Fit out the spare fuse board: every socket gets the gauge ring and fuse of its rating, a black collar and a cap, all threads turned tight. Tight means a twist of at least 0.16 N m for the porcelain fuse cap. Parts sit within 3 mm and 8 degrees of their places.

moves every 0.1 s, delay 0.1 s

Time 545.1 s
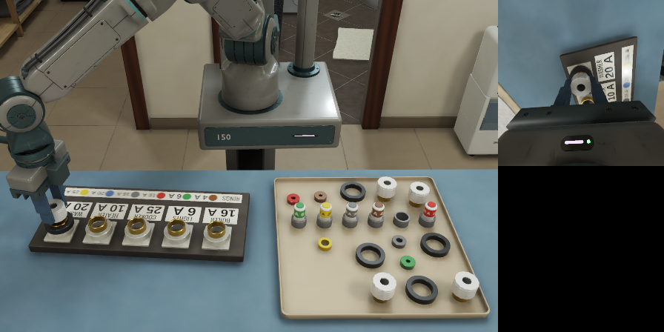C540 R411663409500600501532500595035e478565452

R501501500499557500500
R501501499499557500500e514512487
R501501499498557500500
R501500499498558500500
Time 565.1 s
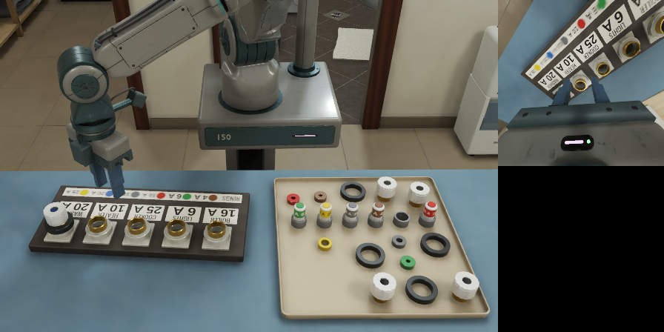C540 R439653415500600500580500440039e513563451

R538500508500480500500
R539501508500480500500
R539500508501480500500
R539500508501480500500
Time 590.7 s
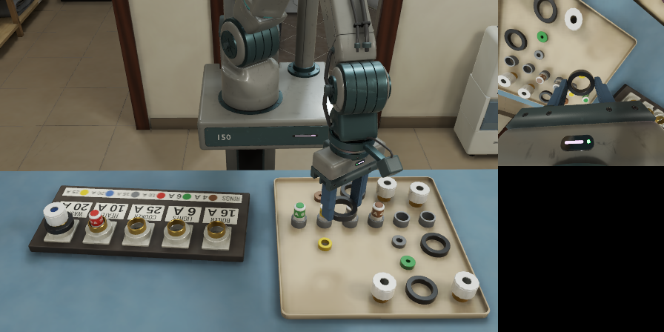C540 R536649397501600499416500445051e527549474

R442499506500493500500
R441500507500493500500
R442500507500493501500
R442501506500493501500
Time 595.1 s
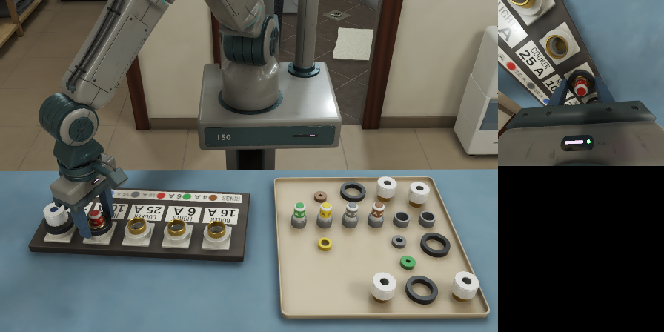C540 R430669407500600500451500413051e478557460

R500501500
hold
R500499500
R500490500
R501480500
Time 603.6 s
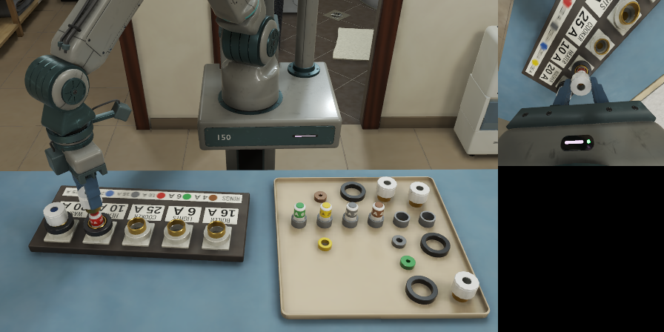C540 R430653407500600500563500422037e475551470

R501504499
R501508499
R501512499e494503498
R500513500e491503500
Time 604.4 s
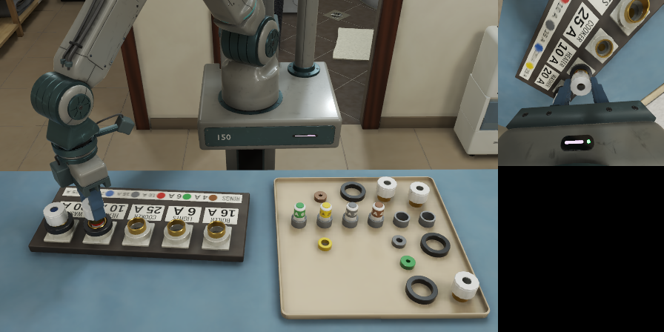C540 R430660407500600500563500422037e472553469

R500505500e496502500
R500505500499504500500
R500505500499522500500
R500505500500543500500
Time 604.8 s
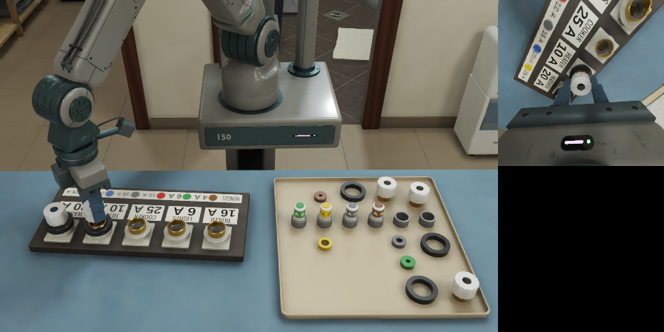C540 R430661407500600499559499419037e470553469

R500505500500555500500
R502505501500558499500
R501502501499558499500
R501502501499558499500e515504488
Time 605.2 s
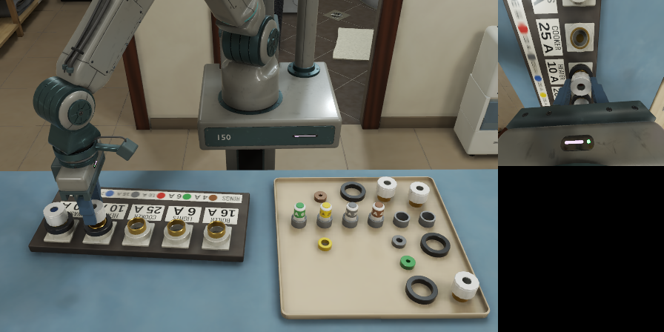C540 R429662407499600500489500401036e474554466

R501502500499558499500
R501502500499559499500
R501502500499559499500
R501502500499558500500
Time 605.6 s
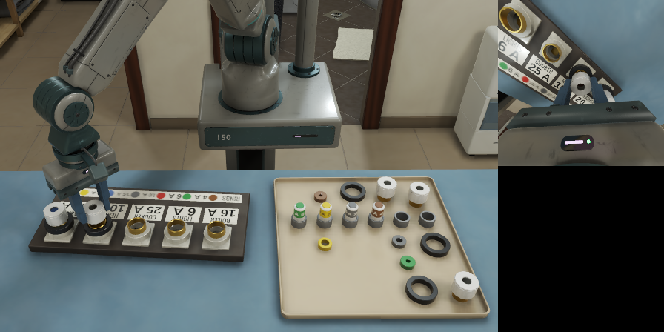C540 R429662408500600500420500440036e480555462

R501502500499558500500e517506488
R501502500499558500500
R501502500499558500500
R501502500499558500500
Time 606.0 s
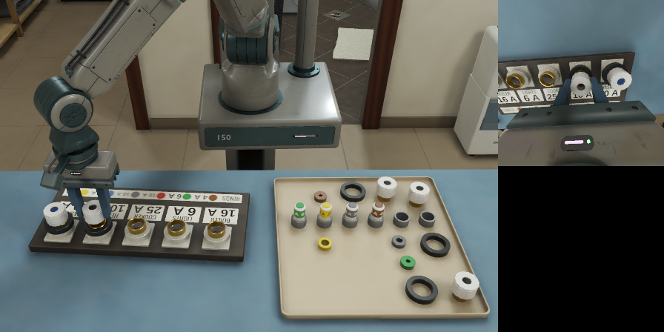C540 R429662408500600500401500516036e486557457

R501502500499558500500
R501502500500558500500e517511486
R501502500500558500500
R501502500500559500500
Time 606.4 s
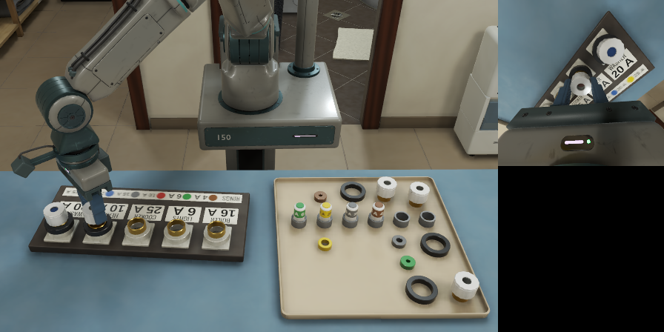C540 R430662407500600500443500582036e492560453

R501502500499559499500
R501502500499558499500e516514486
R501502500499558500500
R501501500499558500500
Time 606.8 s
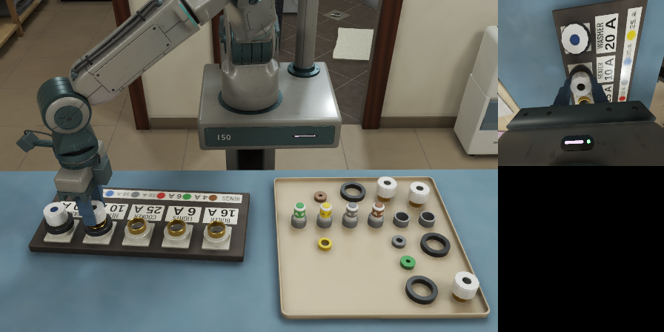C540 R430662407500600500520500598036e498565448

R501501500499558500500
R501501501499558499500e513517487
R501501501499558500500
R501501501499558500500
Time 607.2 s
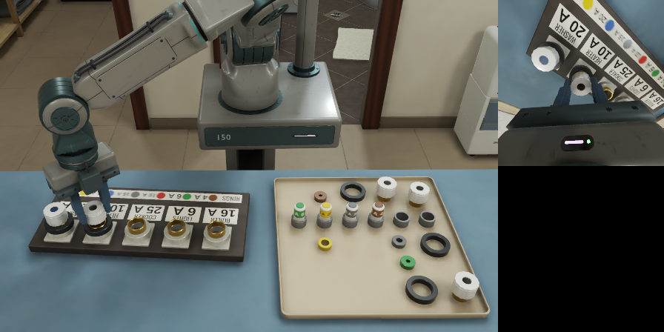C540 R429663407500600500585500553036e504572443

R501501501499558500500
R501501501500559500500
R501501501500559500500e511520489
R501501501500558500500e512524488
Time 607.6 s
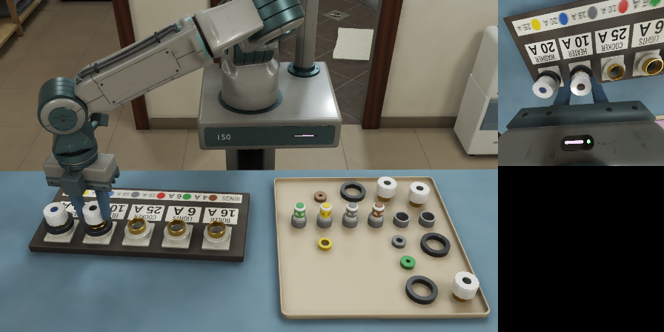C540 R429663407500600500597500475036e507578439

R501501501500558500500e511527487
R501501501500554500500
R501501501500536500500
hold
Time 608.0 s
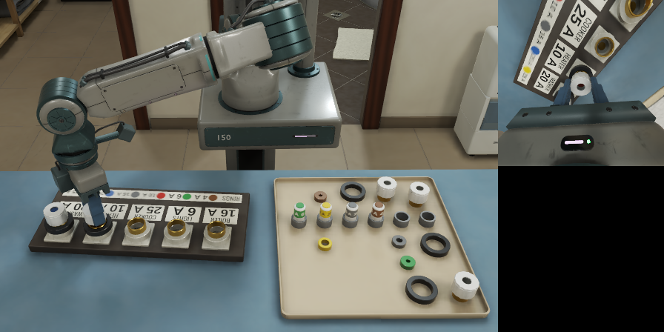C540 R429663407500600500553500415036e511587434

hold
hold
R501501501500501500512
hold
hold
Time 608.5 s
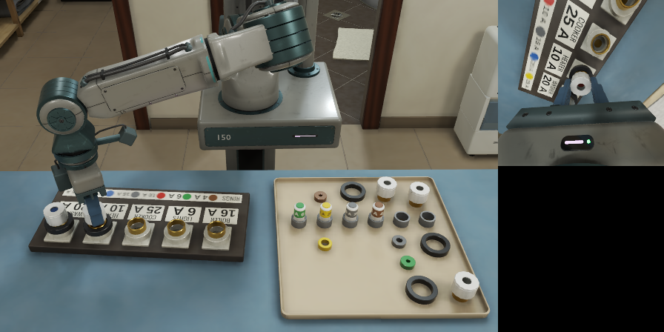C540 R429663407500600500547500412037e512588434

hold
R500500500500487500500
R500500500500466500500e497492503
R500499500500449500500
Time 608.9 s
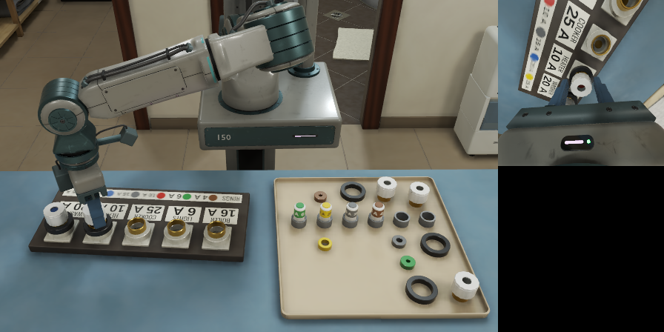C540 R429663408500600500552500415048e512588434

R500499500500443500500
R500499500500442500500e493483509
R500500500500442500500
R500500500500442500500
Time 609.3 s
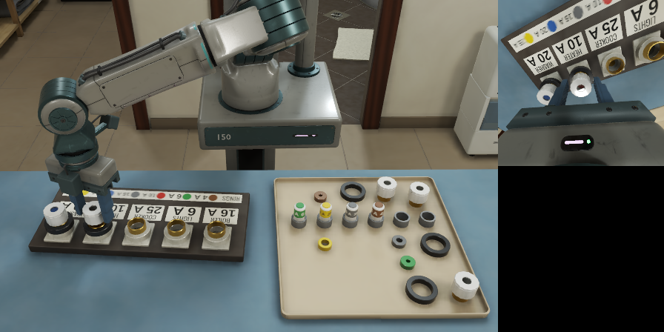C540 R429663408500600500596500473048e509581437

R500499500500442500500e491483510
R500499500500442501500
R501500500501442501500
R500500500501442500500
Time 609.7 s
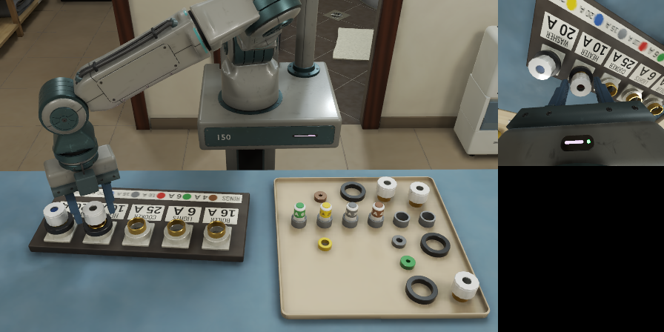C540 R429663407500600500585500552048e506575441

R499499500500442500500e488485511
R500500500500442500500
R501500500500442500500
R500500500500443500500
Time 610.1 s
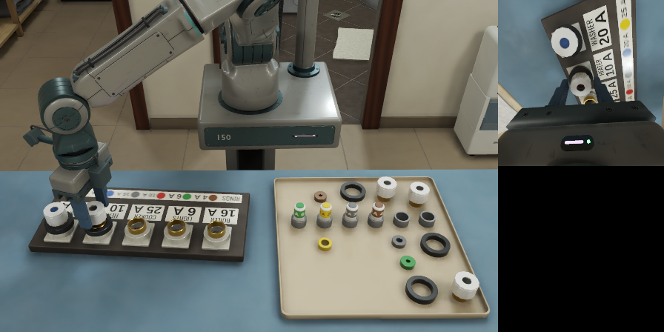C540 R430663407500600500520500598048e501568445

R499499500500443501500e487488512
R500499500501442501500
R500500500501442501500
R500500500500442500500
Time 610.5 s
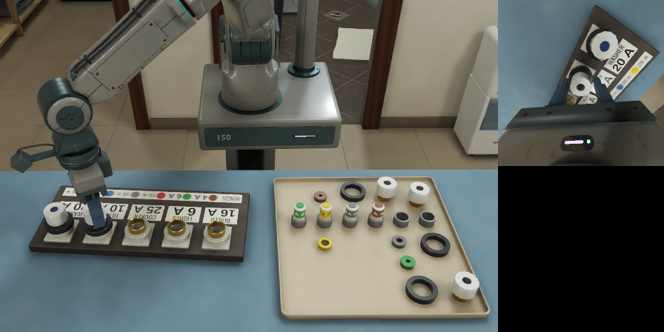C540 R430663408500600500443500582048e495563451

R500500500500442500500
R500499500501442500500e487492510
R500499500501443500500
R500500500501443500500
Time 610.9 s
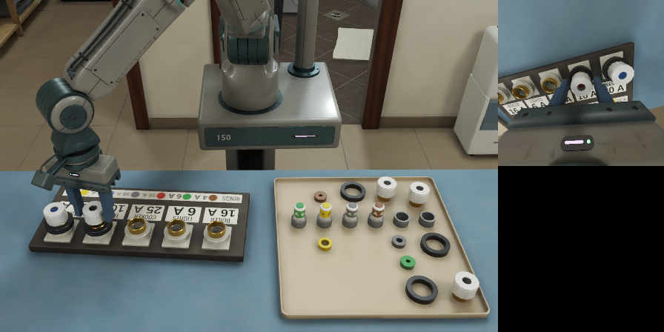C540 R430663407500600500401500514048e488558456

R500500500500442500500
R500500500500442501500
R500500500500442501500e488495510
R500499500500442500500
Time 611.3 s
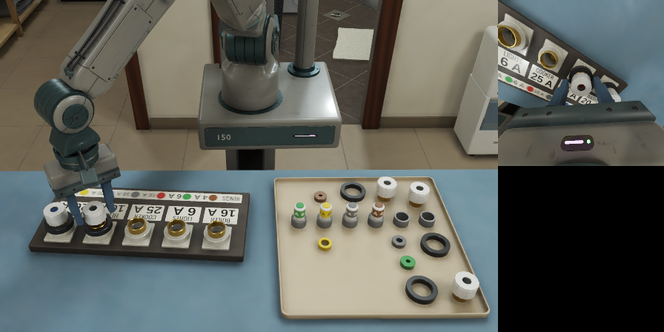C540 R430663407500600500422500438048e482556460

R501500500501442500500
R500500500501443500500
R500500500500443500500
R500499500500442500500
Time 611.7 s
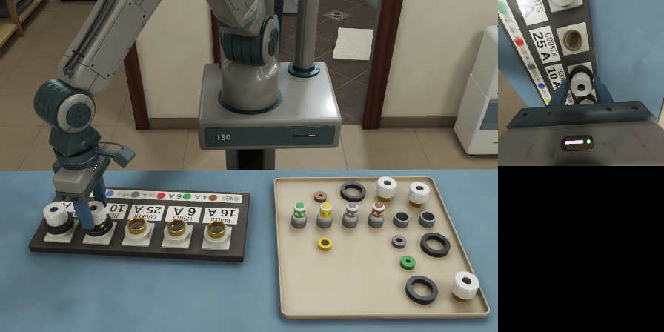C540 R430663407500600500492500400048e476554464

R500500501500442500500
R500500500500454500500
R500500500500476500500
hold
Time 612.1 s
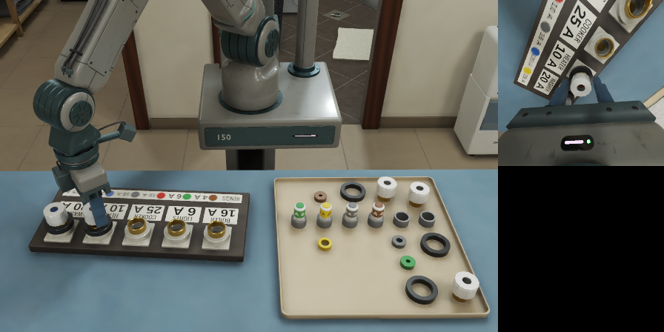C540 R430663408501600500563500422048e470554468

Re498500502
hold
R499500500500501500460
R500500500500500500460
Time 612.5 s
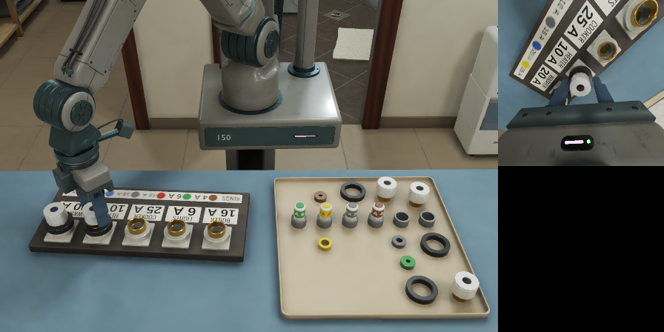C540 R430663407501600500568500426048e469554469

R500500500500500500460
R500500500500500500490
R500500500500512500490
R500500500500534500490
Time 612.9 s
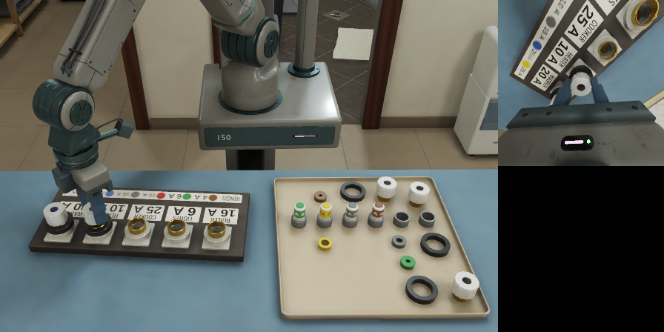C540 R430663407500600500567500426037e469554469

R500500500500551500500
R500501500499557500500
R500501500499557500500
R500501500499557500500
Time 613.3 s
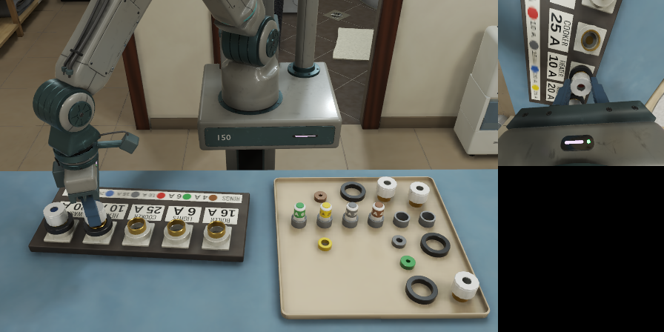C540 R430663407500600500514500401037e473554466

R500501500499557500500
R500501500499557500500e516503489
R500501500499558500500
R500501500499558500500
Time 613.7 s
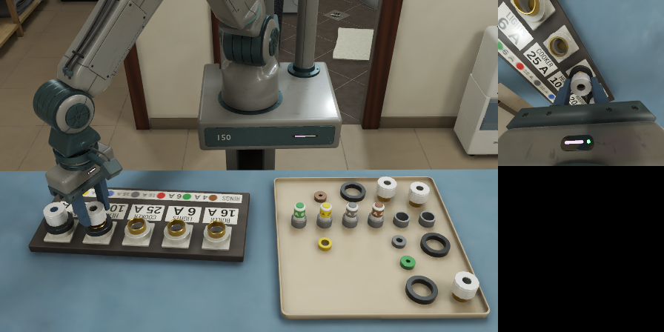C540 R430663407500600501438501421037e479555462

R500501500499557500500
R500501501499557500500
R500501501499558501500e517506489
R501501501499558501500
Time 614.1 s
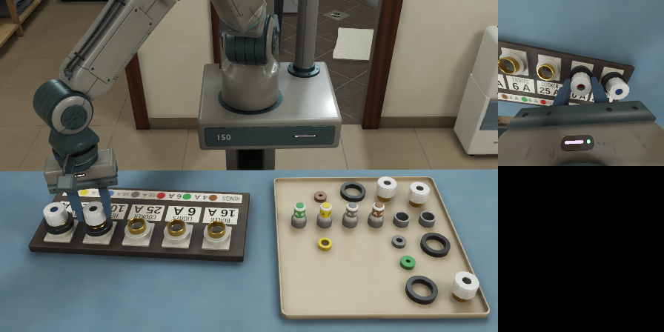C540 R429663407501600501400501490037e484557458

R501501501499557500500
R501501501500557500500
R501501501500557500500e517511486
R501501501500558500500
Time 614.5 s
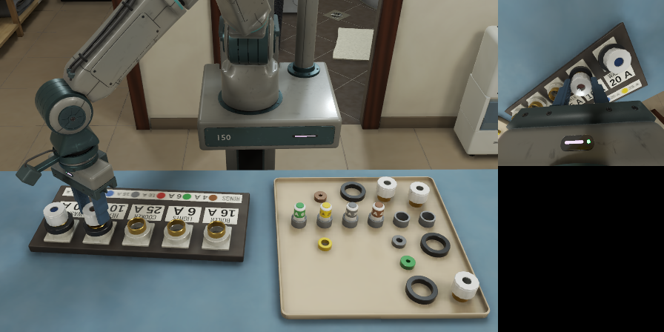C540 R429663407500600500424500565037e490560454

R501501501500558500500
R501501501499557499500
R501501501499557499500e515513487
R501501501499557500500
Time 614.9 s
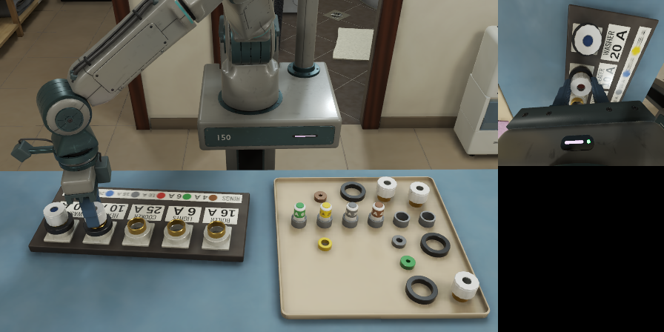C540 R429663407500600501495499600037e497565449

R501501500499558500500
R501501500499558500500
R501501500499557500500
R501501500499557500500e513517488
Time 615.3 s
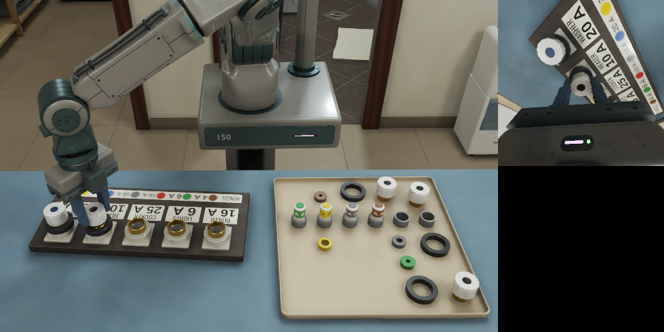C540 R429663408500600501569499572037e502571443

R501501500499557500500
R501501500499558500500
R501501500499558500500
R501501500500557500500e510519490
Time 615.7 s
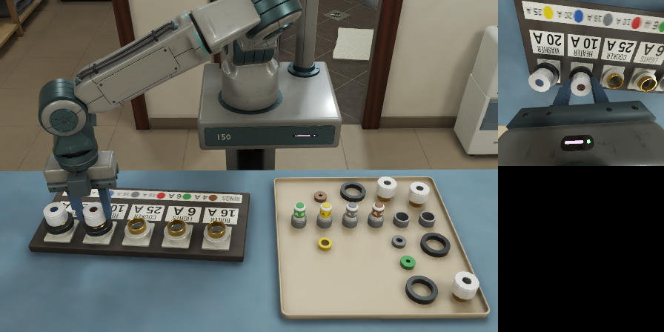C540 R429663408500600500600500500037e507577439

R500501500500557500500
R500501500500557500500
R500501500500546500500e506515493
R500501500500524500500
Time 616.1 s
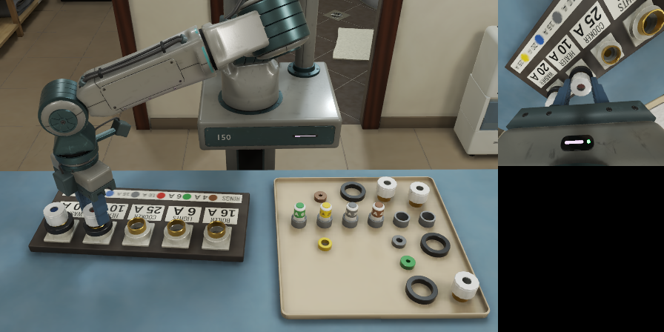C540 R429664407500600500569500428037e510584435

hold
hold
R500501500500500500511
hold
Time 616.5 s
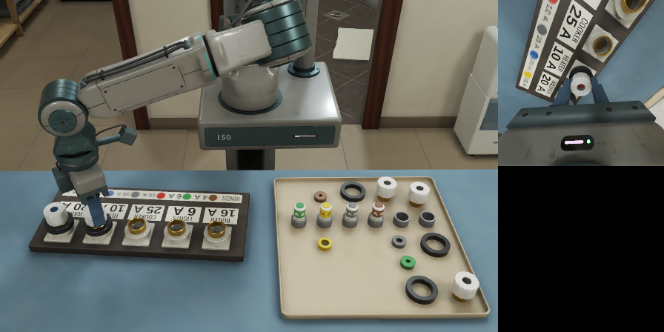C540 R429664407500600500552500415037e511586434

hold
hold
R500500501500496500500
R500500500500477500500
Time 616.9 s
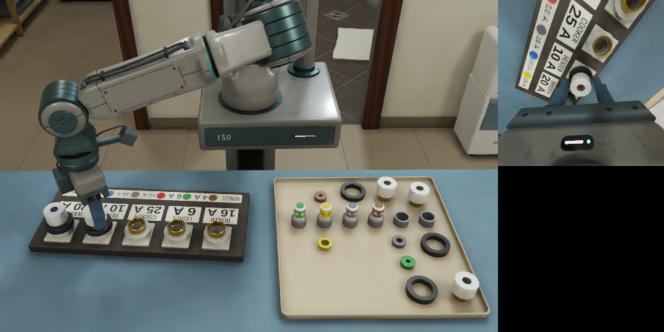C540 R429664407500600500552500415048e511586434

R500500500500457500500e495487506
R500499500500445500500
R500499500500442500500
R500499500500442500500e492483509
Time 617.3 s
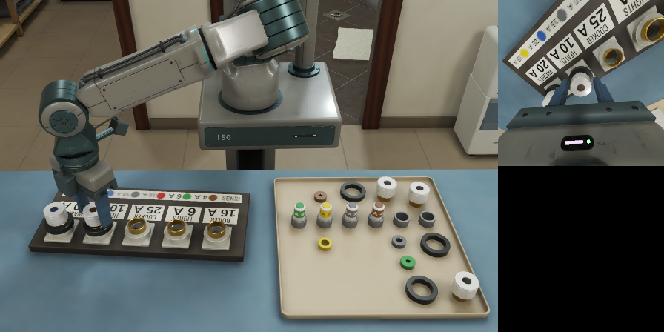C540 R429664407500600500587500450048e509582436

R500500500500442501500
R500500500500442501500
R500499500500443500500
R499499501501443500500e488486510
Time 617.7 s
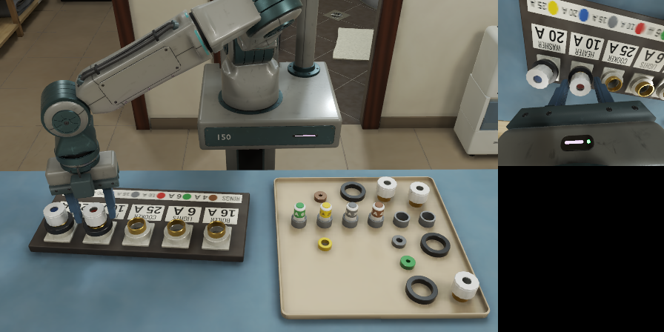C540 R430664407500600500596500529048e506575441

R500500500501442500500
R501500500500442500500
R500499500500443500500
R499500500500443500500e488487511
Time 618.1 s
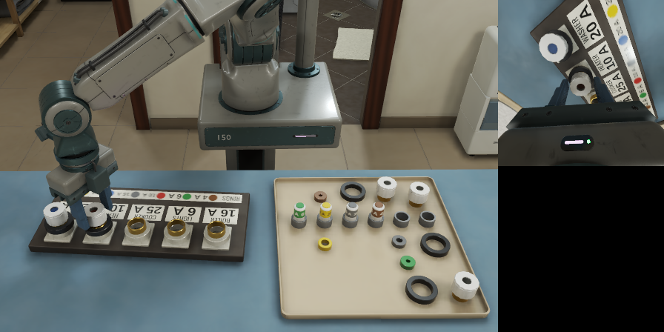C540 R430664407500600500544500590048e500568445

R500500499500442501500
R500500500501442500500
R500499501501442500500
R500499500500443500500
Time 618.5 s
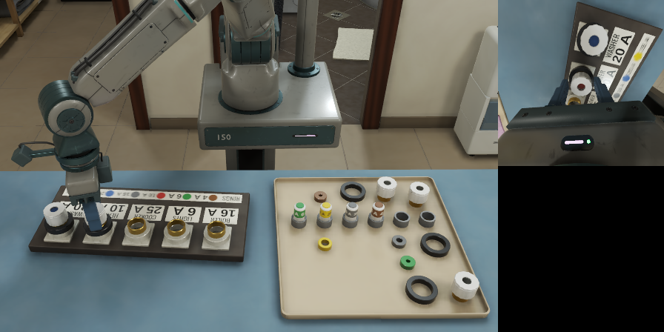C540 R430664407500600500466500594048e495563450

R500500500500443500500e487491512
R500500500500442501500
R500500500500442501500
R500499500501443500500
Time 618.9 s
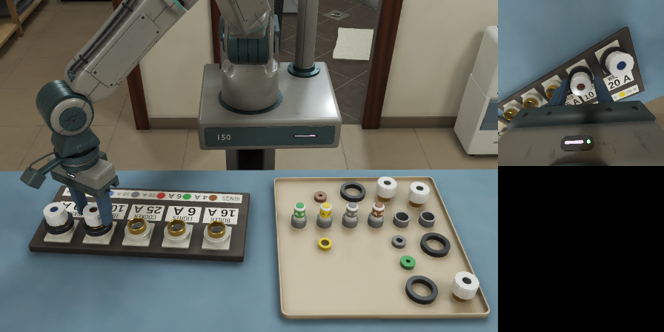C540 R430664407500600500408500540048e489559455

R500499500501443500500
R500500500501442500500e487495509
R500500501500442500500
R500500500500443500500
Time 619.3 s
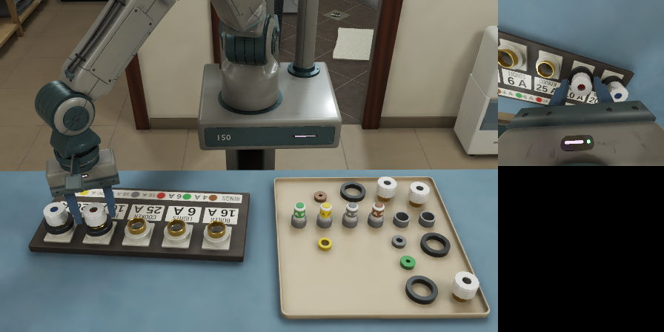C540 R430664407500600500408500460048e482556460

R500500500500443501500
R500500500500442501500
R500499500500442500500
R500499500501443500500e488499508
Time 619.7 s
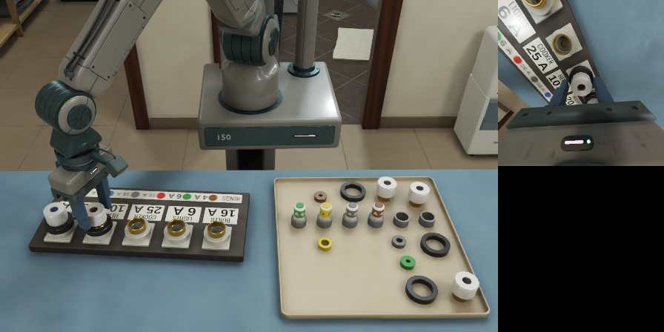C540 R430664408500600500466500406048e476554464

R500500500501443500500
R501500499500442500500
R499500500500446500500e481499512
R500500500500465500500
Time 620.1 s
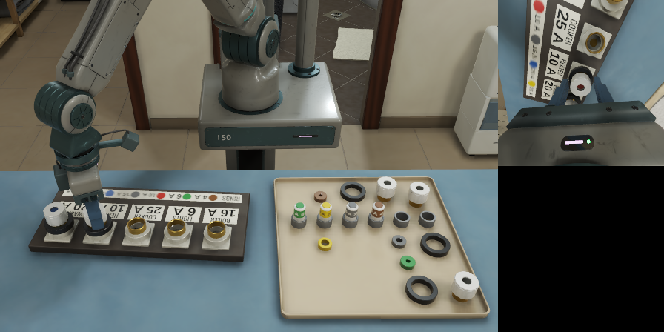C540 R430663407500600500545500411048e471554468

R500500500500486500500
hold
hold
R500500500500501500492
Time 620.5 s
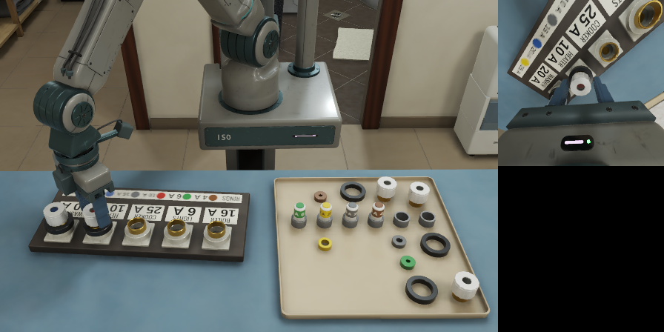C540 R430663407500600500570500429048e467554470

hold
R501500500500500500492
hold
R501500500500500500492
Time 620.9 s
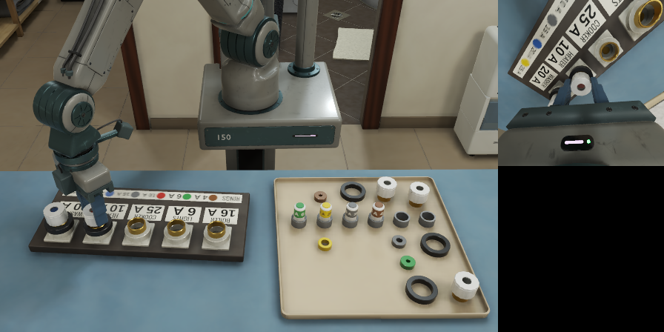C540 R430663407500600500570500428037e467554470

hold
R501500500500504500500
R501500500500522500500
R500500500499543500500
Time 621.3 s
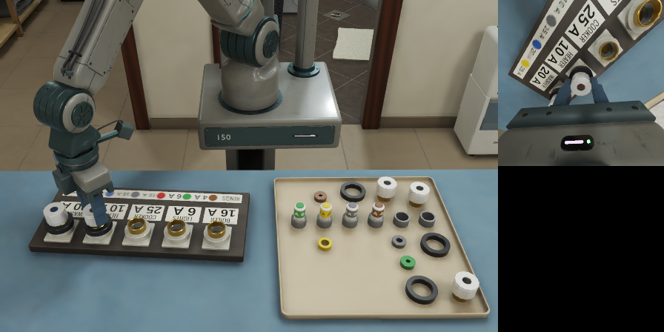C540 R430663407500600500567500425037e468554470

R500500500499555500500
R500501500499557500500
R501501500499557500500
R501501500499557500500
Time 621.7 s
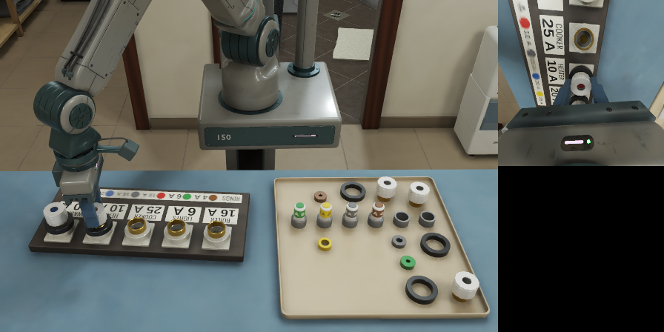C540 R430664407500600500498500400037e472554467

R501501500499557500500
R500501500499557500500
R500501500499558500500
R500501500499558500500e517503490
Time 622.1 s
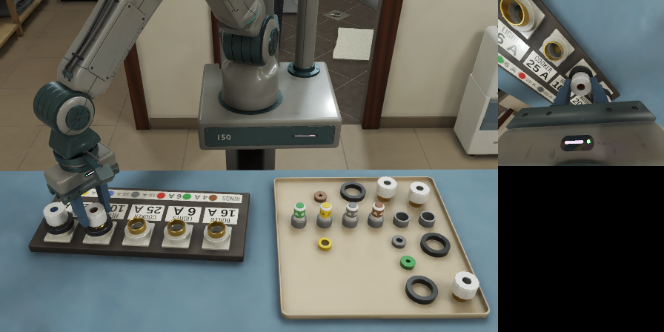C540 R430664407500600501426501432037e477555463

R500501500499557500500
R500501500499557500500
R501501500499557500500
R501501500499557500500
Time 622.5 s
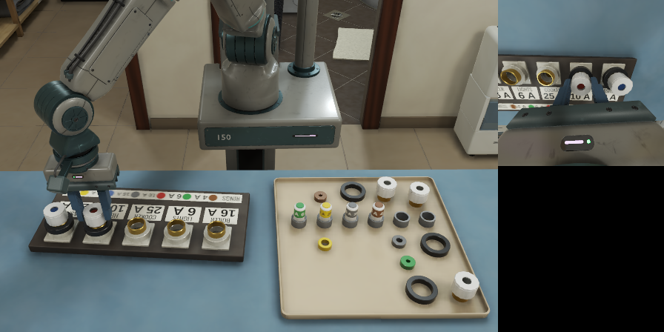C540 R429664407500600500400500507037e483557459

R501501501500557500500e517508487
R501501501500557500500
R501501501500557500500
R501501501500558499500
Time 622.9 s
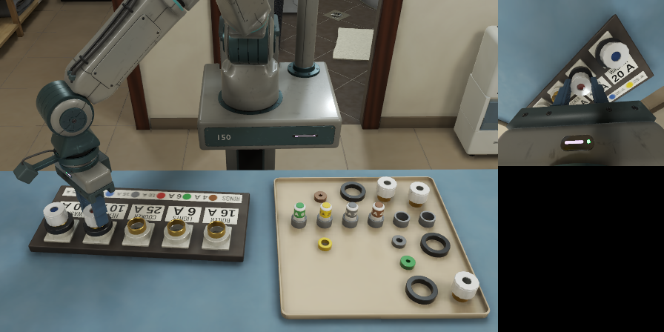C540 R429664407500600500436500576037e489560454

R501501501499558499500
R501501501499557500500e516512487
R501501500499557500500
R501501500499557500500
